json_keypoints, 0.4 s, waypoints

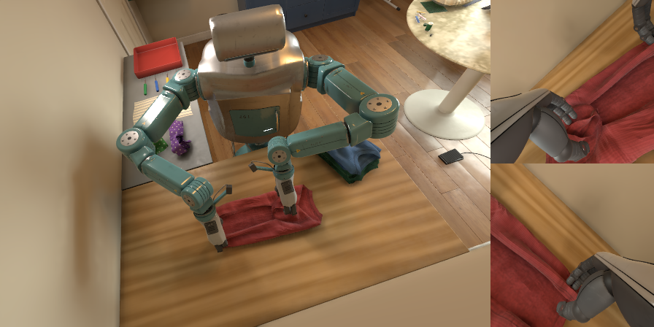R 615 -134 34, -23 -5 -97, 95 21 -24, 34, tips 15 23 124, 21 71 125, 4 72 125. L 517 82 45, -16 -6 -99, -93 -34 17, 44, tips 15 -17 124, 22 -77 125, 4 -76 125. Base. Camera 854 36 818, -55 -9 -83, 1 99 -12
{"right": {"points": [643.3, -128.5, 150.6, 589.9, -139.8, 40.4, 640.7, -128.8, 27.7], "thumb": [15.2, 22.7, 124.2], "index": [20.9, 71.0, 125.3], "middle": [4.1, 71.6, 125.4]}, "left": {"points": [536.2, 89.4, 163.3, 487.2, 71.5, 50.6, 546.3, 93.1, 39.6], "thumb": [15.3, -17.4, 124.0], "index": [21.5, -76.6, 124.8], "middle": [4.2, -76.1, 125.0]}, "base": [0.0, 0.0, 0.000]}

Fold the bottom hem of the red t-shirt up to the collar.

{"right": {"points": [609.3, -135.9, 152.4, 554.0, -147.7, 43.2, 604.4, -136.7, 29.5], "thumb": [15.2, 22.9, 124.2], "index": [20.9, 71.1, 125.2]}, "left": {"points": [496.0, 72.1, 169.7, 447.0, 54.2, 57.0, 506.1, 75.9, 46.0], "thumb": [15.1, -16.8, 123.9], "index": [21.6, -77.3, 124.7], "middle": [4.2, -76.9, 124.9]}}
